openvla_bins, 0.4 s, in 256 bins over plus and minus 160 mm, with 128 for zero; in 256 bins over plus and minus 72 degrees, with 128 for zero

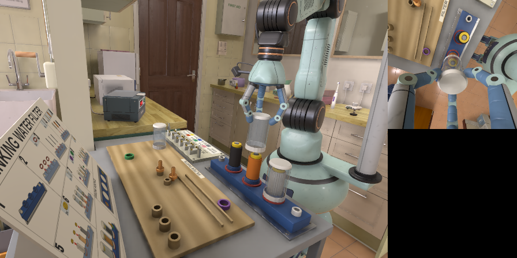R 180 -31 594, -6 95 32, 93 -6 36, 48, tips 0 -31 146, 27 17 146, -28 16 146. Base. Camera 382, 6 -95 -31

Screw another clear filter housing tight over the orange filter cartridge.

132 132 129 129 119 125 59 128 128 128 128 128 127 129 129 128 128 128 128
